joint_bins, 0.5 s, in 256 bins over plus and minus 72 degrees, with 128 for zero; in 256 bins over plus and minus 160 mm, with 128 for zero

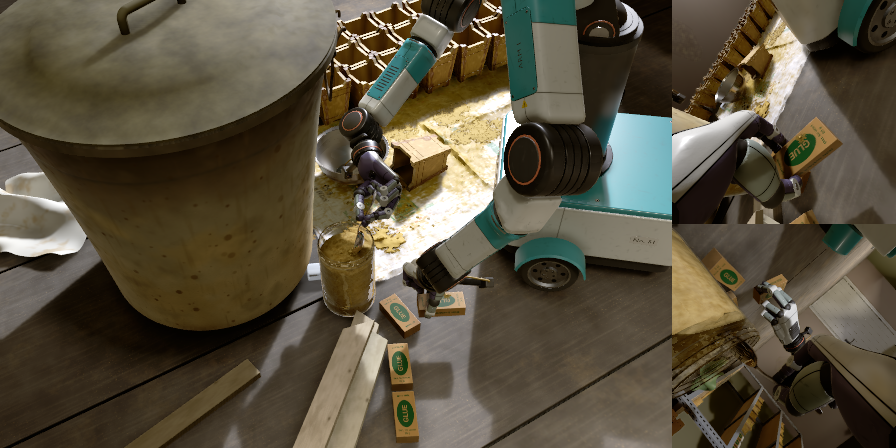R joints 44 -7 -63 46 115 -56 137, 370 296 254, 24 97 2, -94 24 -25, 0, tips 15 41 121, 24 53 121, 6 55 123, -8 29 64, -17 31 56. L joints 2 52 -37 78 115 -20 -126, 238 343 85, 8 15 -99, -25 96 12, 36, tips 15 -19 122, 24 -71 123, 6 -71 122, -8 -28 65, -16 -31 57. Torso joints 5. Camera 182 1193 1204, 18 -67 -72, -98 -22 -4

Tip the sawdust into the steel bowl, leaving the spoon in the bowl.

128 128 129 128 127 126 130 0 128 128 128 128 128 128 128 128 128 128 128 128 128 128 128 128 128 128 128 128 128 128 60 128 128 128 128 128 128 128 128 128 128 128 128 128 128 128 128
